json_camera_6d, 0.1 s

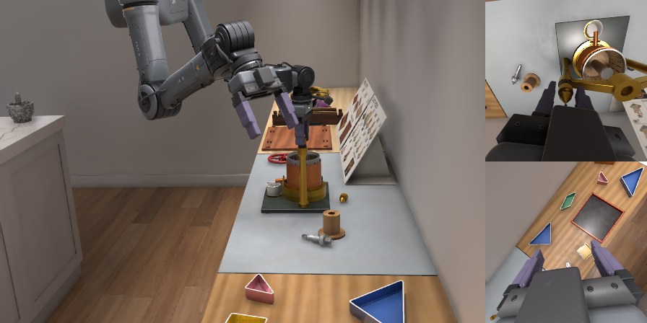R 63 -72 1140, 39 91 -15, -78 23 -58, 94. L 197 -74 1837, 5 95 31, 38 -31 87, 40. Base. Camera 758, -5 -95 -30
{"right": {"position": [0.063, -0.072, 1.140], "rotation": [0.497, -0.344, -0.797, -0.777, 0.232, -0.585], "gripper": 0.094}, "left": {"position": [0.197, -0.074, 1.837], "rotation": [-0.923, -0.074, 0.377, 0.381, -0.306, 0.873], "gripper": 0.040}, "base": [0.000, 0.000, 0.000]}

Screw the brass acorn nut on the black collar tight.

{"right": {"position": [0.063, -0.072, 1.140], "rotation": [0.497, -0.344, -0.797, -0.777, 0.232, -0.585], "gripper": 0.094}, "left": {"position": [0.197, -0.074, 1.837], "rotation": [-0.923, -0.074, 0.377, 0.381, -0.306, 0.872], "gripper": 0.000}, "base": [0.000, 0.000, 0.000]}
